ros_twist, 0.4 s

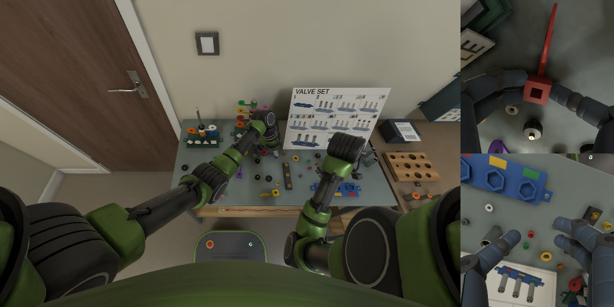R 384 -391 914, 0 0 -100, -38 93 0, 38, tips 0 -28 145, 12 27 147, -12 27 147. L 544 -172 783, 7 9 -99, -60 -80 -11, 21, tips 0 19 128, 12 -18 130, -12 -20 130. Base. Head 0 60. Camera 100 -2 1551, 50 0 -87, 0 -100 0

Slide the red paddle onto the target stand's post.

right_twist: {linear: {x: 0.000, y: 0.000, z: 0.000}, angular: {x: 0.00, y: 0.00, z: 0.00}}
right_gripper: {position: 0.038}
right_thumb: {thumb_x: 0.000, thumb_y: 0.000, thumb_z: 0.000}
right_index: {index_x: 0.000, index_y: 0.000, index_z: 0.000}
right_middle: {middle_x: 0.000, middle_y: 0.000, middle_z: 0.000}
left_twist: {linear: {x: -0.003, y: 0.056, z: 0.066}, angular: {x: -0.06, y: -0.06, z: 0.06}}
left_gripper: {position: 0.006}
left_thumb: {thumb_x: 0.000, thumb_y: 0.000, thumb_z: 0.000}
left_index: {index_x: 0.000, index_y: 0.000, index_z: 0.000}
left_middle: {middle_x: 0.000, middle_y: 0.000, middle_z: 0.000}
cmd_vel: {linear: {x: 0.000, y: 0.000}, angular: {z: 0.000}}
head: {pan: 0.00, tilt: 0.00}
